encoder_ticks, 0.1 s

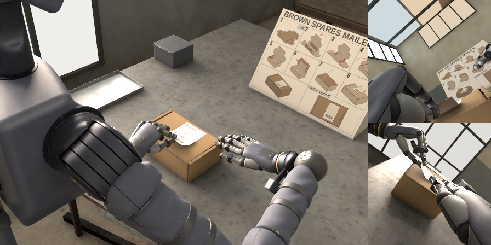R joints 26 42 -19 87 106 -85 -73, 481 -217 778, -3 41 -91, 2 91 41, 29, tips 55 104 74, 27 144 97, 4 153 102, -18 144 97, -40 123 85. L joints -4 10 -62 116 -91 -61 78, 416 -22 821, 88 0 -47, -47 0 -88, 0, tips 17 -39 124, 17 -50 125, 6 -45 63, -10 -43 56, -22 -41 51. Torso joints 587. Base. Camera -195 -682 1565, 56 56 -61, 72 -70 1
2338,2527,1835,3038,3251,1080,1215,29,55,104,74,27,144,97,4,153,102,-18,144,97,-40,123,85,2001,2162,1341,3364,1010,1349,2936,0,17,-39,124,17,-50,125,6,-45,63,-10,-43,56,-22,-41,51,587,0,0,2048

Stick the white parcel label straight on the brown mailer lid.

2338,2527,1835,3038,3251,1080,1215,29,55,104,74,27,144,97,4,153,103,-18,145,97,-40,122,86,1997,2162,1338,3350,996,1341,2953,0,19,-47,121,18,-44,123,6,-45,63,-11,-44,55,-21,-41,52,587,0,0,2048
